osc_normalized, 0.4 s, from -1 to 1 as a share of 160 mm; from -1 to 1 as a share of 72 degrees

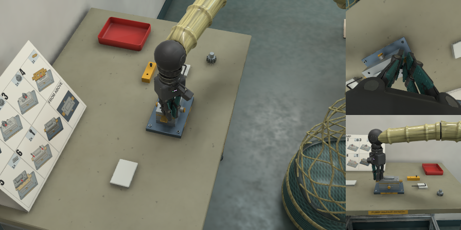R 865 141 96, 1 0 -100, 90 43 1, 9. Camera 931 1039 1132, -6 -65 -76, -100 8 0

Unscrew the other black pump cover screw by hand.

[0.005, 0.003, 0.001, 0.002, -0.002, -0.036, 1.00]
